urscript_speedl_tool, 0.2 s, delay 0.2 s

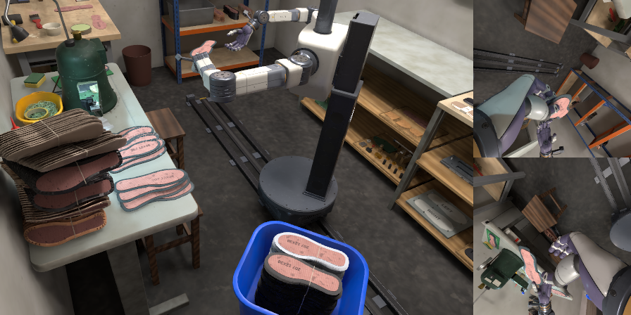R 3 790 1882, -79 -1 -61, -9 99 10, 47, tips 15 16 124, 21 78 126, 4 78 126, -13 78 122, -28 80 109. L -145 790 1665, -3 -13 99, 17 -98 -12, 0, tips 16 -39 124, 22 -55 125, 5 -51 125, -12 -48 121, -27 -50 109. Base. Camera 1706, 4 65 76, 100 -6 0

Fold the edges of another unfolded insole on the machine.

speedl(in_tool([0.000, 0.000, 0.000, 0.00, 0.00, 0.00]), a=5) # right
rq_move(131) # right
set_thumb([0.000, 0.000, 0.000]) # right
set_index([0.000, 0.000, 0.000]) # right
set_middle([0.000, 0.000, 0.000]) # right
set_ring([0.000, 0.000, 0.000]) # right
set_little([0.000, 0.000, 0.000]) # right
speedl(in_tool([0.000, 0.000, 0.000, 0.00, 0.00, 0.00]), a=5) # left
rq_move(254) # left
set_thumb([0.000, 0.000, 0.000]) # left
set_index([0.000, 0.000, 0.000]) # left
set_middle([0.000, 0.000, 0.000]) # left
set_ring([0.000, 0.000, 0.000]) # left
set_little([0.000, 0.000, 0.000]) # left
set_base([0.000, 0.000, 0.00])
